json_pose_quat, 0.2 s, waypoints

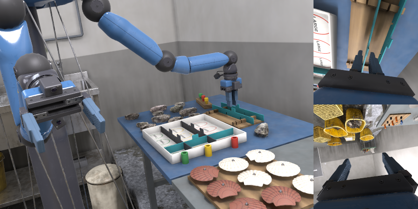R 459 -452 347, 77 -47 -43, 52 85 0, 94. L 523 582 85, 0 0 -100, 64 77 -1, 22. Base. Camera 800 -798 501, -43 86 -26, 90 41 -13
{"right": {"position": [0.459, -0.452, 0.347], "rotation": [0.516, 0.230, 0.812, -0.146], "gripper": 0.094}, "left": {"position": [0.523, 0.582, 0.085], "rotation": [0.001, -0.341, -0.940, 0.002], "gripper": 0.022}, "base": [0.000, 0.000, 0.000]}

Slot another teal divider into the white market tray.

{"right": {"rotation": [0.515, 0.231, 0.812, -0.145]}, "left": {"position": [0.524, 0.587, 0.085], "rotation": [0.001, -0.352, -0.936, -0.003]}}
